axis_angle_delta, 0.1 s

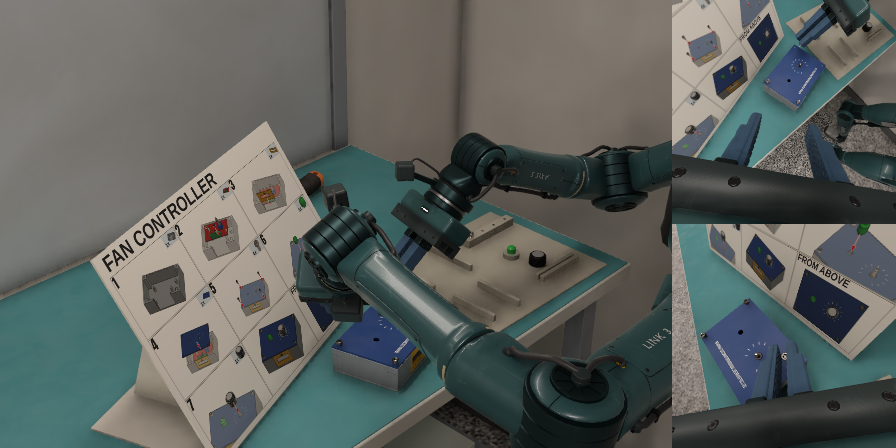R 521 45 935, 40 59 -71, 82 -57 -1, 8. L 463 276 1047, 20 -60 -77, -95 -32 0, 50. Base. Camera -11 1272 1783, 39 -78 -49, -90 -44 -2

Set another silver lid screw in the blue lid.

right position: 0.2 0.0 -0.9; rotation: 0.11 -0.64 0.76 0.9; gripper: 0.0
left position: -0.1 0.0 0.0
base: 0.0 0.0 0.0
